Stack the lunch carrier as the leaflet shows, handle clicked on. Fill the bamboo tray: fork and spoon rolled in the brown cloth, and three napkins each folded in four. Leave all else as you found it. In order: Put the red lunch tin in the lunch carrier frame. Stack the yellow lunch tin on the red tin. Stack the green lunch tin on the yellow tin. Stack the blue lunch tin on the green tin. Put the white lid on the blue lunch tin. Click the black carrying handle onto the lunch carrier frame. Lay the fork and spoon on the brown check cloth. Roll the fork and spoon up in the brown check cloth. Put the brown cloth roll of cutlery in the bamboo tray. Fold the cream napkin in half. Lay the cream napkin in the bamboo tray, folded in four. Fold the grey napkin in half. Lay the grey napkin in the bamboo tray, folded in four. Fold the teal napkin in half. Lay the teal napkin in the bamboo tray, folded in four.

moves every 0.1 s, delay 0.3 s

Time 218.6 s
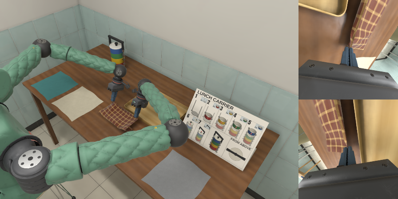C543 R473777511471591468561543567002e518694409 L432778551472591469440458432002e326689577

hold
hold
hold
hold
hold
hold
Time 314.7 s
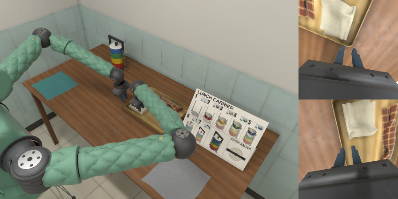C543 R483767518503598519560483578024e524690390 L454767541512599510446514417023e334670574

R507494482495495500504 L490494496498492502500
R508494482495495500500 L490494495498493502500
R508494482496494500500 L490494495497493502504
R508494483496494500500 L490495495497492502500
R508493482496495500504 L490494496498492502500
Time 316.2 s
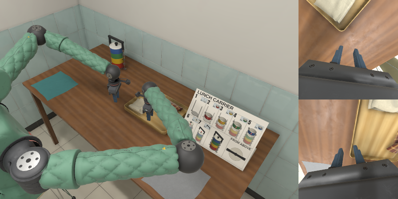C543 R496760494501600500537500593034e526683373 L442761535500600500479500402033e328666575

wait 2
B501499496
B503497484
B507495469
B510492455
L502499498500500501500 B512489443
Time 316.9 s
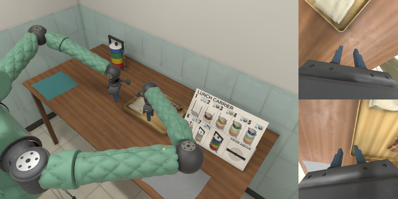C543 R498760490501600500540500592035e526683369 L445760533500600500477500403033e333666575

R501500497 B513488437
B514488433
B514488434
B512489442
B509492454
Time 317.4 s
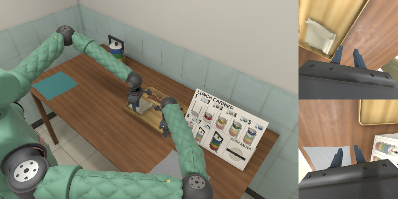C543 R523761458501600500556500583035e527683338 L479761510499600500459500409033e370666573

B507494466
B504497483
hold
hold
hold
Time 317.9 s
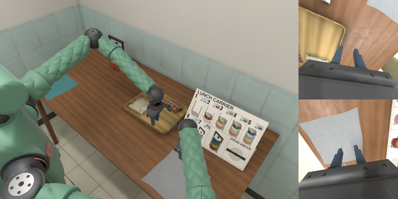C543 R538760424500600500570500572035e521683302 L504760483499600501444500417033e413666563

L500499499
hold
hold
hold
hold
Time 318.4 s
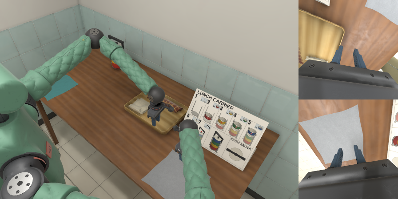C543 R538760424501600500570500571035e520683301 L504761483500600500444500417033e414666563

R497499498500502500500 L500499499500502500500
R496499496500504500500 L502499496500505500500
R494500494500506500500 L505499494500507500500
R492500492500508500500 L506500493500509500500
R491500490500510500500 L508501491500511500500
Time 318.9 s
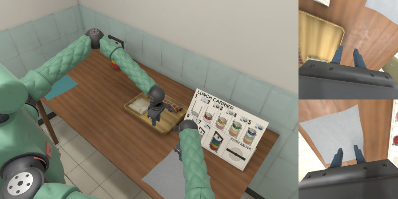C543 R538761424500600500572500569035e520683300 L505761483499600500441500419033e415666562

R490500488500512500500 L509500489500513499500
R489501488500512500500 L509500489500514499500
R489501488500512500500 L509500489500514500500e517507488
R490501488500513500500 L510500489500514500500e516504488
R490500488500513500500 L510500489500514500500
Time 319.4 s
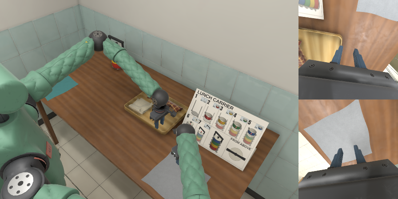C543 R533762418500600500584500554035e518684294 L510761477500600501425500434033e420668559

R489501488500512500500 L510500489499514500500
R489501488500512500500e497500493 L510500489499514499500
R489501488500512500500 L510500489500514499500
R489500488500512500500 L510500490500514500500
R489501487500513500500 L510501489500514500500
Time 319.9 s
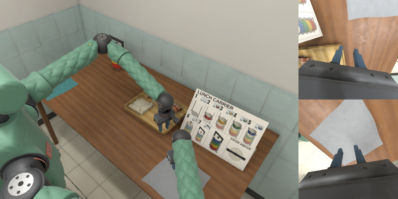C543 R528763411500600500595500532035e515685287 L516762471500600500410500457033e427669553

R490501488500512500500 L510501489500514499500
R490501489500512500500 L510500488500514499500e515506486
R490501490500513500500 L511501487500514500500e516507485
R491502492500513501500 L511501487500514500500e516510485
R491502493500513501500 L511502487500514500500e516509484
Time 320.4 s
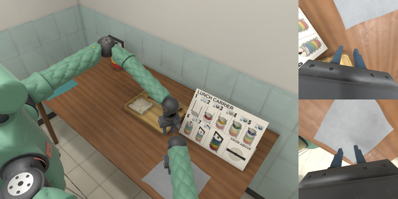C543 R523764404501600500600499509035e512686280 L522763464500600500401500483033e434671548

R492503494499512500500 L510504487500514500500
R492502494499512500500 L511503486500514499500
R492502494500512500500 L511502486500514499500
R492503494500512500500e499502498 L511503486500514500500
R492502495500512500500e499502498 L511503486500514500500
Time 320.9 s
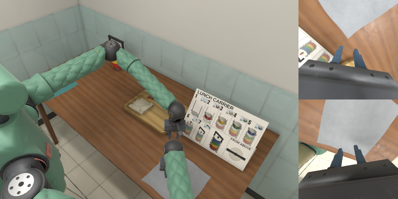C543 R519766400500600500599500484035e510687276 L529765457500600500401500510033e441674540

R493502495500513500500e499502497 L511503486500514499500
R493503494500512500500 L511503486500514499500
R492502494500512500500 L511503486500514500500
R492502495500512500500 L511502486500513500500
R492502495500513500500 L511502486500514499500e514510481
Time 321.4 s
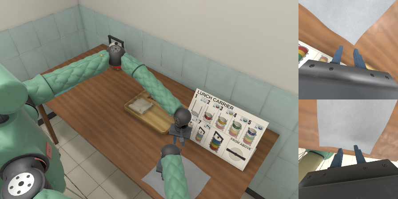C543 R515769396500600500592500462035e508688273 L536768449500600500407500537033e447677533

R492502494500513500500 L511502486500514499500e514510480
R492502494500512500500 L512503487500514500500e514511479
R492503494500512500500 L511505485499514500500e514512478
R493503495500512499500e499506497 L512505486500513499500e514513479
R494508496500509500500e500505501 L512510487500508499500e513518479
